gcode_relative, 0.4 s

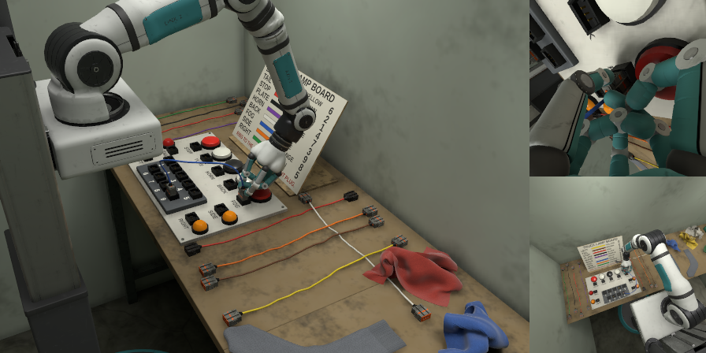R 450 92 53, -58 11 -81, 3 -99 -16, 15, tips 0 -20 151, 25 -8 108, -5 -6 133, -7 18 144, 20 7 93. Base. Camera -124 -1027 894, 41 73 -54, 87 -49 1

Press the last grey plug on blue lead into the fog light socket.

G91 G1 X0.0 Y-0.1 Z-5.2 A-0.4 B-0.1 C0.1 S0.3
